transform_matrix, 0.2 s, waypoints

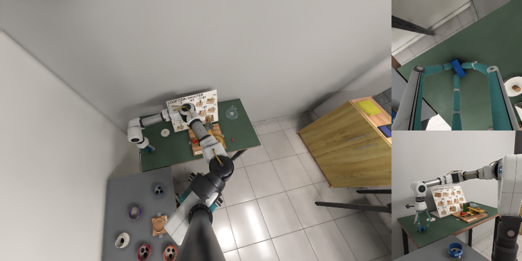R 551 -40 19, 0 1 -100, -6 -100 -1, 27, tips 0 -19 200, 18 10 200, -17 9 200. Base. Head -48 64. Camera 56 -52 1048, 29 -32 -90, -74 -67 0
matrix: 0.998 -0.064 0.001 0.551 -0.064 -0.998 0.005 -0.040 0.000 -0.005 -1.000 0.019; gripper: 0.027; thumb: 0.000 -0.019 0.200; index: 0.018 0.010 0.200; middle: -0.017 0.009 0.200
base: 0.000 0.000 0.000
head: -0.838 1.118

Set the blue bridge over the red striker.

matrix: 0.998 -0.063 0.003 0.552 -0.063 -0.998 0.002 -0.040 0.003 -0.002 -1.000 0.019; gripper: 0.011; thumb: 0.000 -0.016 0.199; index: 0.012 0.007 0.199; middle: -0.013 0.008 0.199
head: -0.836 1.118
